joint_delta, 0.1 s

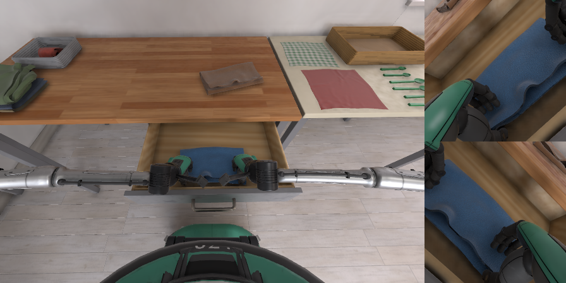R joints 61 52 -101 124 15 -64 84, 355 -100 700, -11 1 -99, 98 18 -10, 39, tips 15 20 124, 21 74 126, 4 74 125, -13 74 121, -27 76 110. L joints 63 51 -104 124 13 -65 88, 353 97 695, -9 0 -100, -98 15 9, 38, tips 15 -20 125, 21 -73 125, 4 -74 125, -12 -74 121, -28 -76 109. Torso joints 230. Base. Head 0 49. Camera 137 0 1268, 55 0 -84, 0 -100 0

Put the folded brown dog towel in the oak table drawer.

R502497501503507490497505t500497500i500503500m500503500r500503500l500503500 L501502501504506498498505t500503500i500497500m500498500r500497500l500497500 B500500500 E499499
